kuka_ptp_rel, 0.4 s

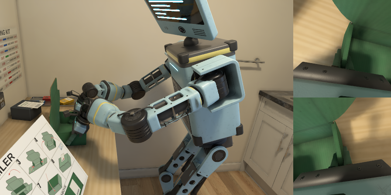R joints 64 5 -37 66 18 -74 23, 667 -101 23, 50 8 -86, 16 -99 0, 9. L joints 83 20 -81 78 37 -73 72, 628 116 25, 51 8 -86, 16 -99 1, 9. Torso joints 465. Base. Camera 398 982 599, -13 -93 -36, -99 10 9

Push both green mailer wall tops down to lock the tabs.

R: PTP_REL {A1 4.24, A2 -1.81, A3 1.00, A4 -9.32, A5 0.96, A6 3.75, A7 -2.29}
R: GRIP(6.8)
L: PTP_REL {A1 1.29, A2 -4.55, A3 1.05, A4 -9.79, A5 1.65, A6 3.65, A7 -5.57}
L: GRIP(7.1)
